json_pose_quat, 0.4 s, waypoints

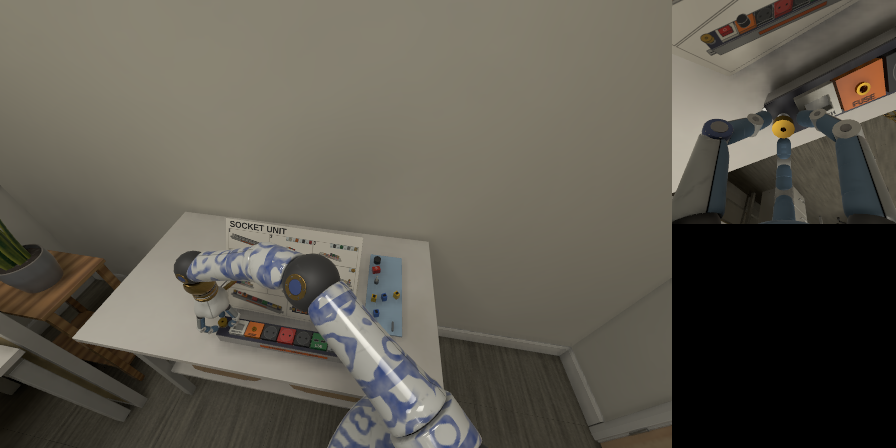R 336 552 72, -1 2 -100, -85 -52 0, 33, tips 0 -24 147, 22 13 147, -21 12 146. Base. Camera 22 165 812, 72 12 -69, 16 -99 0
{"arm": {"position": [0.336, 0.552, 0.072], "rotation": [0.003, -0.872, 0.490, 0.010], "gripper": 0.033, "thumb": [0.000, -0.024, 0.147], "index": [0.022, 0.013, 0.147], "middle": [-0.021, 0.012, 0.146]}, "base": [0.000, 0.000, 0.000]}

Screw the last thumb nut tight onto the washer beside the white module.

{"arm": {"gripper": 0.027, "thumb": [0.000, -0.020, 0.147], "index": [0.018, 0.010, 0.147], "middle": [-0.018, 0.010, 0.146]}}
